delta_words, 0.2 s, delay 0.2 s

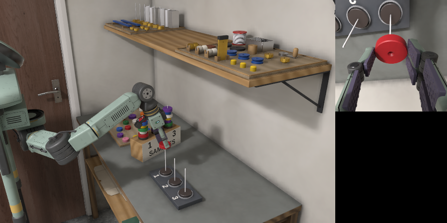R -27 639 1178, 31 95 10, -33 0 94, 48. Base. Camera 822, -1 39 92, 100 2 0

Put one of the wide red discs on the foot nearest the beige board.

R right 2 down 16 near 2 ccw 1 close 9 B500500500
